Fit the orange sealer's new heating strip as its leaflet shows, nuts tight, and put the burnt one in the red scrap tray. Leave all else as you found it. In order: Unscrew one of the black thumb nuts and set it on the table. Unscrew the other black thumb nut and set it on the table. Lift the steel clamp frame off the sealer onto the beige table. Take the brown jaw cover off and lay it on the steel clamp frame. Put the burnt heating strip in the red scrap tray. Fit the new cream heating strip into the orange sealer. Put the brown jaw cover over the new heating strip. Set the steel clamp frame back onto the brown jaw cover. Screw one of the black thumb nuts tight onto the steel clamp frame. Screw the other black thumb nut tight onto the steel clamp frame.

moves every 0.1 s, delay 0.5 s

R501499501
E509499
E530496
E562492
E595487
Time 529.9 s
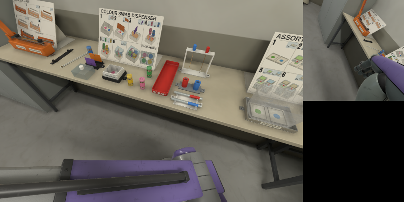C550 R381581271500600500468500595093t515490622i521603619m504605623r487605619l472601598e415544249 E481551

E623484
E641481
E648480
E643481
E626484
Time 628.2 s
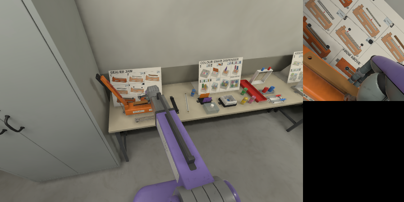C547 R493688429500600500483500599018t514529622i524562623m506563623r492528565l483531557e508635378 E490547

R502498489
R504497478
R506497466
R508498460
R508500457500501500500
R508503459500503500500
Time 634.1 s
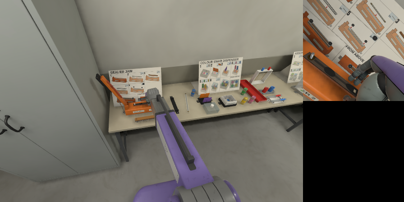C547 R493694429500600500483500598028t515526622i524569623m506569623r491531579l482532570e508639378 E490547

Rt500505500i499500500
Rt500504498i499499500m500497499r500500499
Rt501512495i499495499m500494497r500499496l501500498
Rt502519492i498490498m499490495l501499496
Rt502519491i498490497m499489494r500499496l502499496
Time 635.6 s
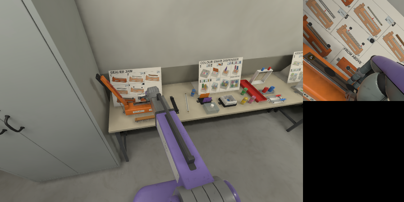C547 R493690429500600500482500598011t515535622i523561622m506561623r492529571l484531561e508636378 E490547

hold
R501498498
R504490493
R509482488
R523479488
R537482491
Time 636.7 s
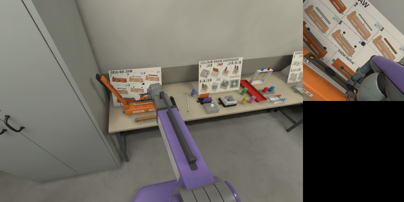C547 R498680425500600500482500598011t515535622i523561622m506560623r492528565l484531556e511629374 E490547

R560487497
R560487496
R560488496
R560488497
R561487497
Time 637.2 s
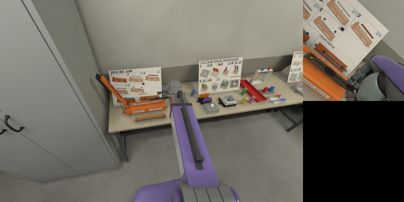C547 R526674424499600500482500598011t515535622i523561622m506560623r492528565l484531556e533623372 E490547

R561487497
R561487497
R560488497
R560488497499500499500
R560488497
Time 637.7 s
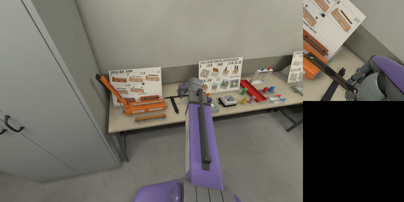C547 R555668422499600500482499598011t515535622i523561622m506560623r492528565l484531556e557619371 E490547

R560487497
R558487496
R555488496
R544491497
R532493498t501519492i499490497r500501498
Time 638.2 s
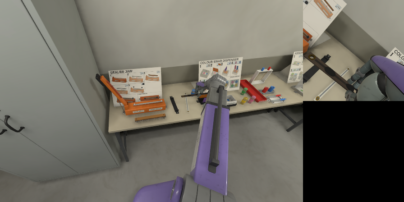C547 R584663421500600500482500598011t515535622i523561622m506560623r492528565l484531556e581614371 E490547

R517496499
R507498499
hold
hold
hold
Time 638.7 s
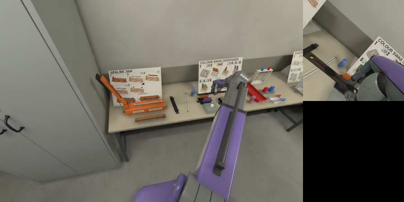C547 R610658420500600500482500598011t515535622i523561622m506560623r492528565l484531556e604609372 E490547

hold
R499499500
R498499500
hold
hold
R499499499
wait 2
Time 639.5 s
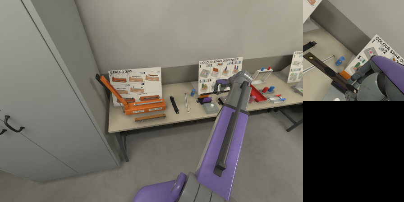C547 R613657419500600499482501598011t514535622i523560622m506561623r492529565l483531556e608608372 E490547

B500498500
B501492500
B503483500
B505474500
B506466500
Rt502519492m500488494r500500498 B506458500
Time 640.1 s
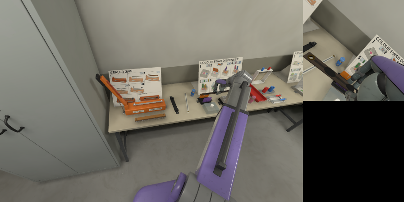C547 R612657420500600499482501598011t514535622i523560622m506561623r492529565l483531556e607608372 E490547

B507451501
B509445501
R501500500 B510439500
B510435500
B510434500
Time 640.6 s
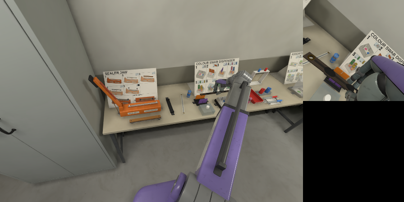C547 R612657420500600500482501598011t514535622i523560622m506561623r492529565l483531556e606608371 E490547

B511431501
B511431501
B512429500
B511432500
B510436500
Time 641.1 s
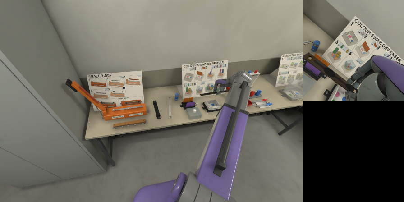C547 R612657420500600499482501598011t514535622i523560622m507560623r492529565l483531556e604608371 E490547

B509440501
B509444501
B508450500
Rt503519493i499491498 B507456500
B506465500
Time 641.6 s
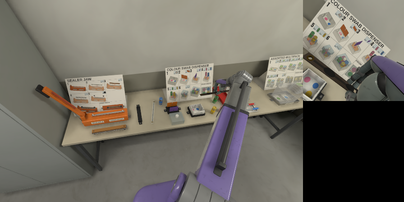C547 R612657419500600499482501598011t514535622i523560622m507560623r492529565l483531556e603608370 E490547

B504473500
B503481500
Rt503521491i499493498 B501491500
hold
hold
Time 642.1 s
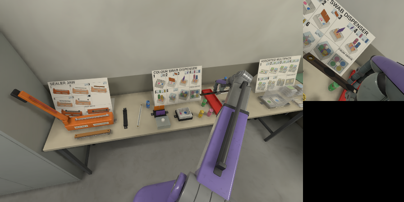C547 R612657419500600499482501598011t515534622i524560622m507560623r492529565l483531556e605608371 E490547

hold
hold
R504502501500509500500
R507504503500519500500
R510506505500528500500
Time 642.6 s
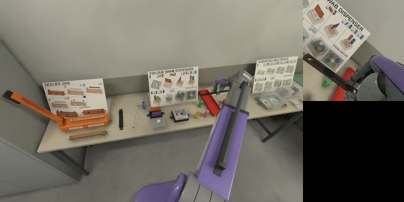C547 R612657419500600499482501598011t515534622i524559622m507560622r492529565l483531556e607608372 E490547

R512506506500531500500
R512507506501533499500
R513507506501534499500
R513508506500535499500
R513508507500535499500
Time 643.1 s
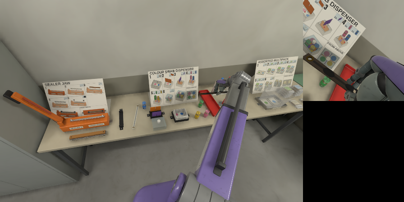C547 R614658420500600499498501600011t516534622i524559622m507560622r492529565l483531556e606609372 E490547

R513507507500534499500
R512507507500534499500
R511508507500534499500
R510509507500534499500
R509509508500535499500
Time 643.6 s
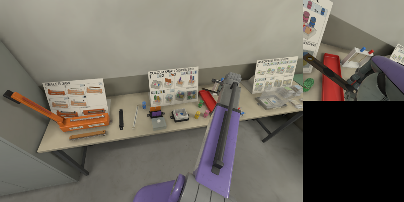C547 R621662423499600499552501586011t516534622i524560622m507560622r492529565l483531556e599612375 E490547

R508510510500533500500
R507517517500524500500
R506526525500513499500
R501536531500505499500
R497542532
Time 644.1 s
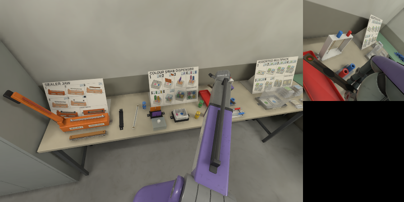C547 R626666427500600500590500544011t516534622i524560622m507560622r492529564l483531556e593616387 E490547

R496547525
R496548517
R498540507
R499529502
R500515499
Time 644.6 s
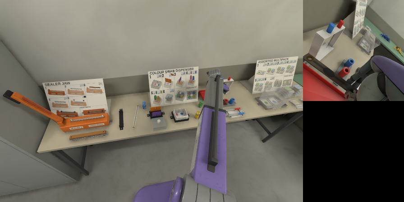C547 R629679438500600500599500517011t516534622i524560622m507560622r492529564l483531556e593625404 E490547

hold
hold
hold
hold
hold
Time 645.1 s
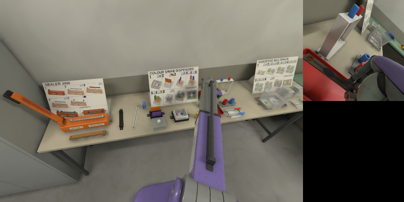C547 R628698444500600500599500517011t516534622i524560622m507560622r492529564l483531556e592643412 E490547

R500498498
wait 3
R501507498501500501500
R502515497502500501500
R502520497
R501519498502500500500m498489496
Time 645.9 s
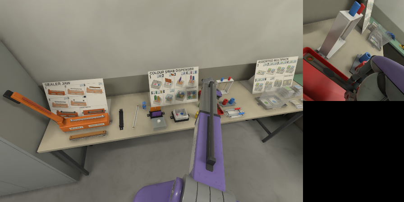C547 R628699444500600500599500517011t516534622i524560622m507560622r492529564l483531556e592644412 E490547

R500518498
R500515499
R500508499
Rm500491496
hold
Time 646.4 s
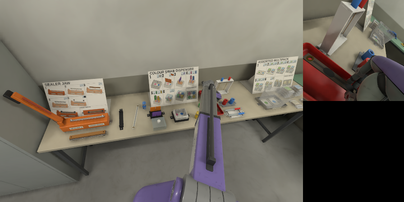C547 R628705443499600502599500517011t516534622i524560622m507560622r492529564l483531556e593649411 E490547

hold
R500499500t502516494i499494499m500493497
R500500500t501506498i500498499m500497499r500500499
Rt500499500i500501500m499500500r500500501l501500500
R500498499m500501500r499500500l500500499
